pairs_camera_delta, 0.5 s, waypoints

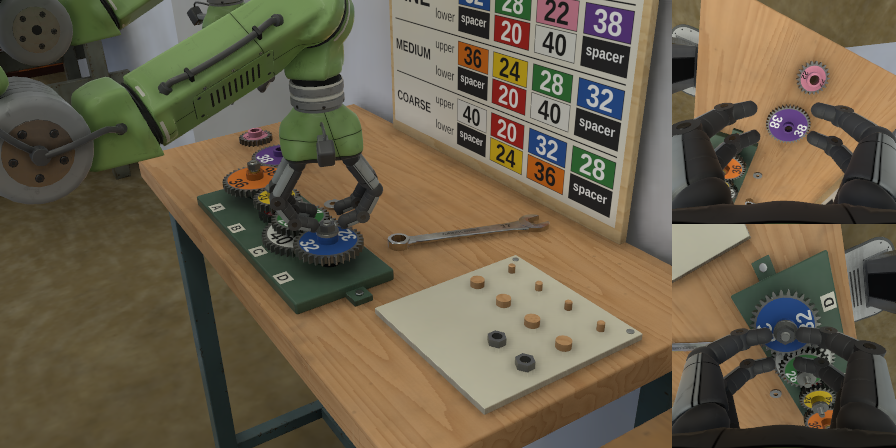R -10 -1 868, 7 88 47, -99 12 -8, 22, tips 18 -19 131, 18 19 131, -18 18 130, -18 -18 131. L -160 -214 1194, 7 88 47, 64 -40 65, 55, tips 18 35 135, 18 -36 135, -18 -35 135, -18 35 135. Base. Camera 466, -7 -88 -47

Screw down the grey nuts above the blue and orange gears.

R: position x=-1 y=-1 z=+0 rotation rx=-0.1 ry=-0.8 rz=-0.4 grip=-1 thumb thumb_x=+0 thumb_y=+0 thumb_z=+0 index index_x=+0 index_y=-1 index_z=+0 middle middle_x=+0 middle_y=+0 middle_z=+0 ring ring_x=+0 ring_y=-1 ring_z=+0 | L: position x=+0 y=+0 z=+0 rotation rx=-0.2 ry=+0.6 rz=+0.3 grip=+1 thumb thumb_x=+0 thumb_y=+0 thumb_z=+0 index index_x=+0 index_y=+0 index_z=+1 middle middle_x=+0 middle_y=+0 middle_z=+0 ring ring_x=+0 ring_y=+0 ring_z=+0 | base forward=+0 left=+0 turn_left=+0.0
